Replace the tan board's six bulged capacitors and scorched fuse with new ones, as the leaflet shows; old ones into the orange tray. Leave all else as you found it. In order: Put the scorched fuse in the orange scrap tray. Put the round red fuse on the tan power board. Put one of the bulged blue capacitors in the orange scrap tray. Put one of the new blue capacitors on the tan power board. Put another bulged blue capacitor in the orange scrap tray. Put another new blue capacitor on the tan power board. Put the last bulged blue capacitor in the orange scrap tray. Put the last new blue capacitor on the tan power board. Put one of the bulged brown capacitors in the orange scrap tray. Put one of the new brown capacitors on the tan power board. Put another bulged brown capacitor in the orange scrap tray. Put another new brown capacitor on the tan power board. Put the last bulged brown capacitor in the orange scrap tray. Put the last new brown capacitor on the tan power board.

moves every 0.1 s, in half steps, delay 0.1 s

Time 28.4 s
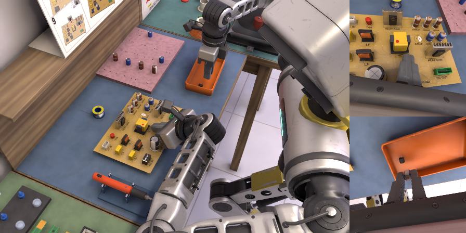C550 R533683446500600500539500592014e586637493 L492690399439562550563500578000e498660305

R496540505 L498514499
R498534503
R499520502499500502500
hold
hold
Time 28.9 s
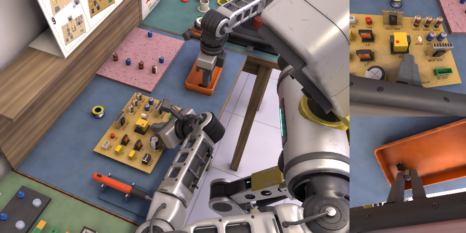C550 R532690446500600500539500592014e587638493 L492690400440563549563500578000e498660306

R500500500500500500512
hold
hold
R497502500
R497498500
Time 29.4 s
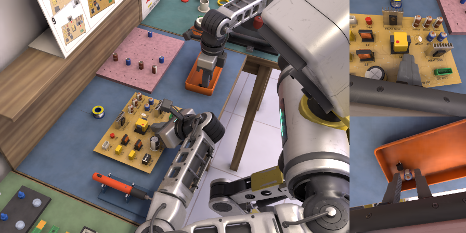C550 R532690446500600500539500592026e587638493 L492690400440563549563500578000e498659306

R499480502
R495462504
R481462513
R462472525
R440488543
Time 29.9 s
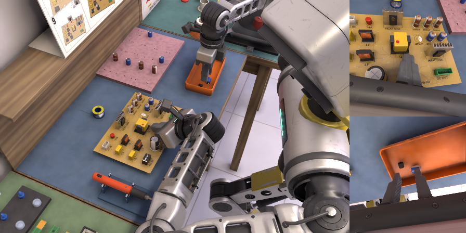C550 R529683448500600500539500592026e585637493 L492690400440563549563500578000e498659306

R421500554e461484496
R412506560e452482495
R411506562e450484494
R415508560e451484492
R420508556
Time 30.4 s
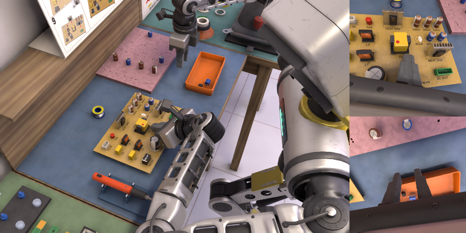C550 R506683465500600499539500592026e572632492 L492690400440563549563500578000e498659306

R436506545
R456504530
R479502515
R494502505
hold
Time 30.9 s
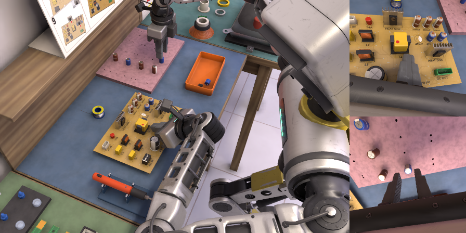C550 R496684472500600500539500592026e566631490 L492690400440563549563500578000e498659306

hold
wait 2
R498514499
R499526502
R499528502
R499524502
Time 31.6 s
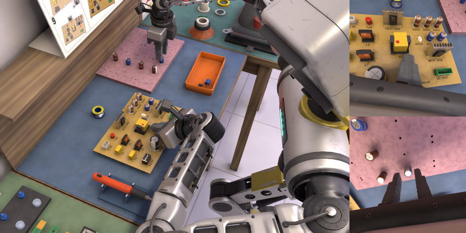C550 R496687472500600500539500592026e566632490 L492690400440563549563500578000e498659306

hold
R500506500500500500474
hold
hold
hold
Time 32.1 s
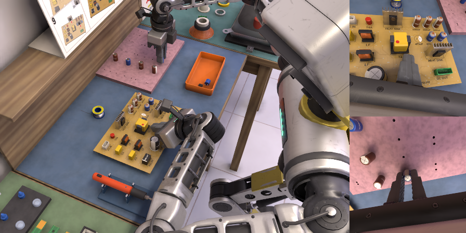C550 R496689472500600500539500592014e566633490 L492690400440563549563500578000e498659306

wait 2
R499488502
R497472500
R498454496500502500500
R497444490501508498500
R494456471500522500500
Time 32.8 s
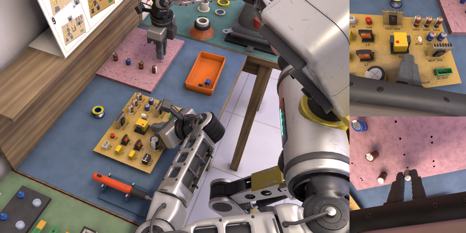C550 R496682471499600500540500591014e565631490 L492690400440563549563500578000e498659306

R489478447498540499500
R484494427498554499500e466478485
R481500417500562500500
R481500413500564500500
R481502413498566499500
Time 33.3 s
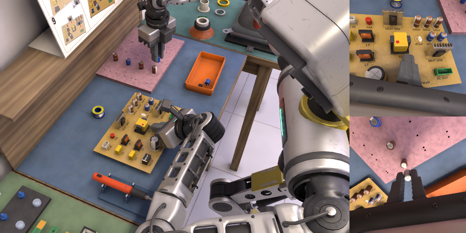C550 R492677454500600501576500565014e555626485 L492690400440563549563500578000e498659306

R481502413500566500500
R481500413500566500500
R481500413499566502500
R481500413499566502500e450476457
R481500413500566500500
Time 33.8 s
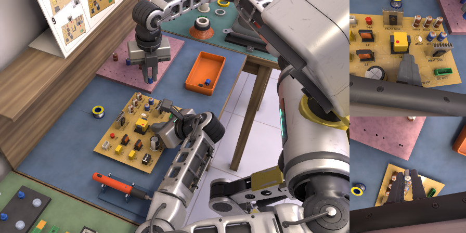C550 R487677427500600501600500503014e541621475 L492690400439563549563500578000e498659306

R481502417500564500500
R485514432497552500500
R489526453497536500500
R495536477500520500500
R497536493
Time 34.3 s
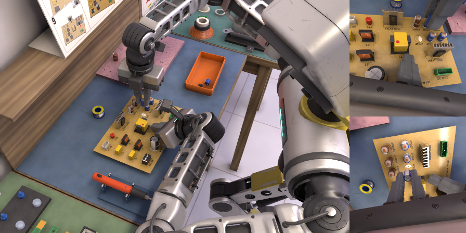C550 R484681412500600500593500463014e531620465 L492690400440563549563500578000e498660306

R500524500
hold
R499502502
hold
hold
R499510502500506500500
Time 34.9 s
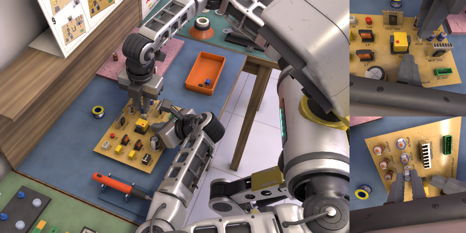C550 R484685412500600500592500462014e531621465 L492690400440563549563500578000e498660306

R499518502500510500500
R499520502
R498514499
R498508499
hold
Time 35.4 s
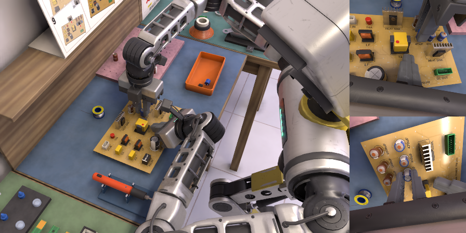C550 R484689412500600500591500458014e530623465 L492690400440563549563500578000e498660306

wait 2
R499506502
R499514502
R499520502
R499524502
R499524502
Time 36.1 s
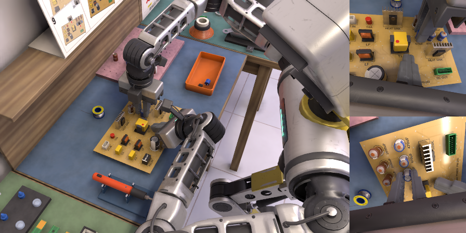C550 R484689412500600500591500458014e530623466 L492690400440563549563500578000e498660306

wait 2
R499516502
R499510502
R499504502
R499498502
hold
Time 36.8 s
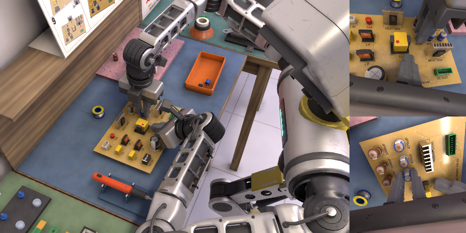C550 R484689412500600500591500458014e530623466 L492690400440563549563500578000e498660306

hold
R497498500500502500512 L501518498
R499498502 L502522497
R505498513500498500500 L502524497
R511502525500494500500
R511504530
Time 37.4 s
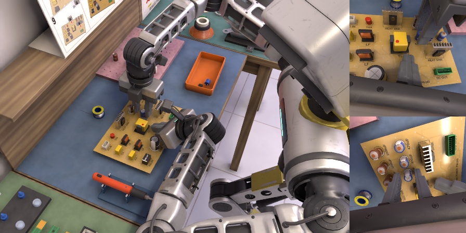C550 R485689414500600500591500458026e532623468 L492690400439562550563500578000e498660305

R509504526
R506502516
hold
hold
hold
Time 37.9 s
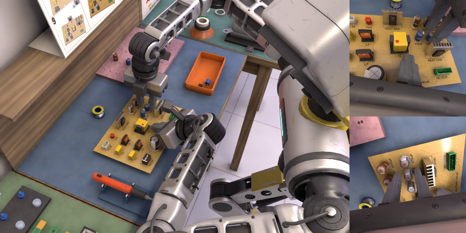C550 R486689418500600500591500460026e535624471 L492690400439562550563500578000e498660305

R500502500500500500474
hold
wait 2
R497496500
R497486500e503488500
R499470502e504480498
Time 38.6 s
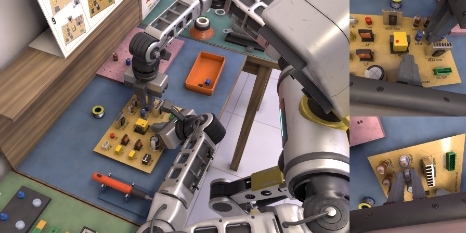C550 R486688418500600500591500460014e535623471 L492690400439562550563500578000e498660305

R500458500
R505456506498492499500
R516464516498480499500
R531478529501464498500
R544492542501448498500
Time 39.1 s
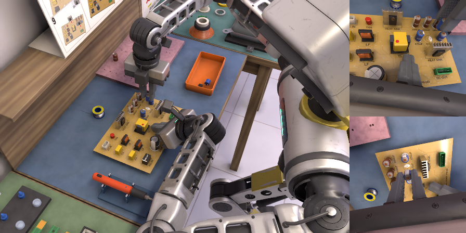C550 R490678421500600500597500474014e540620474 L492690400439562550563500578000e498660305

R553502550500440500500
R555506554500438500500
R558506554501436498500
R556504552501436498500
R556504552501436498500e573516533
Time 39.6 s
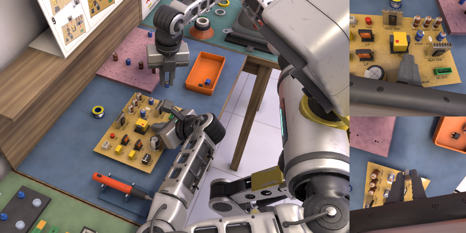C550 R504678434499600500597501526014e557625486 L492690400439562550563500578000e498660305

R555506554500436497500
R556506552500436497500
R556504552501436498500
R553504550500438500500
R548504547500442500500
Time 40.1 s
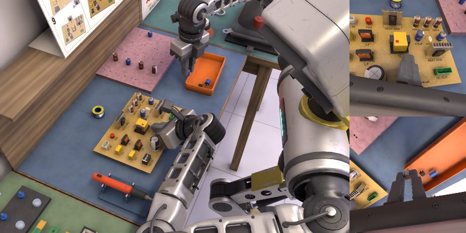C550 R521679450499600500560501580014e579633492 L492690400439562550563500578000e498660305

R538508537501454498500
R524514522501472498500
R510514510501486498500
R502508504
hold
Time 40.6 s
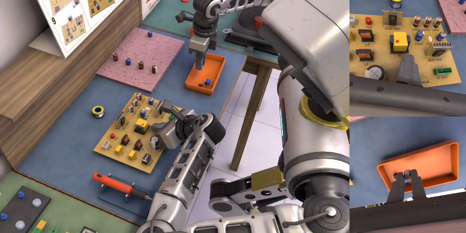C550 R527681455500600500539500592014e587637493 L492690400439562550563500578000e498660305

hold
hold
R499518502 L500520497
R499536502 L498516499
R500540500 L498514499
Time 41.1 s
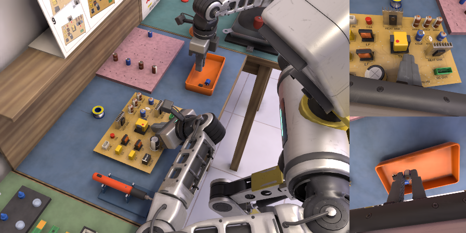C550 R527686456500600500539500592014e588638493 L492690400439562549563500578000e498660306

R497534500
R499520502
R500508500
hold
hold
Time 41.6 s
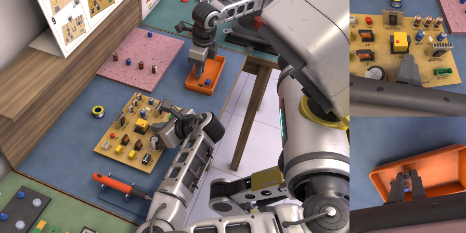C550 R527690456500600500539500592014e588638493 L492690400440563549563500578000e498660306

R499500502500500500512
hold
hold
hold
R498498499
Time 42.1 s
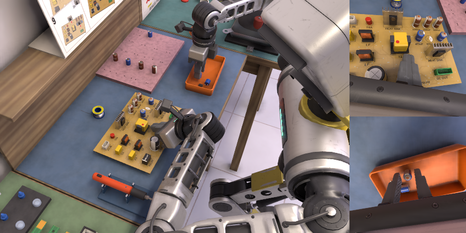C550 R527690456500600500539500592026e588638493 L492690400440563549563500578000e498660306

R498480499
R494462501
R475462507502500504500
R449472513503500510500
R421486517505500513500
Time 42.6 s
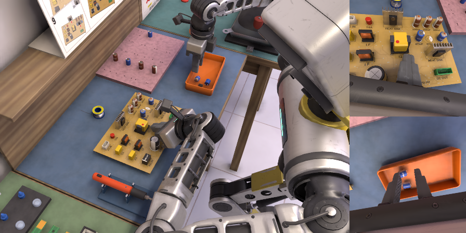C550 R521682457496600502539500592026e584636493 L492690400440563549563500578000e498660306

R400498522507500517500e445476495
R389504524509500519500e437474492
R388504525510500520500e441476490
R388506525509500521500
R388504525509500521500
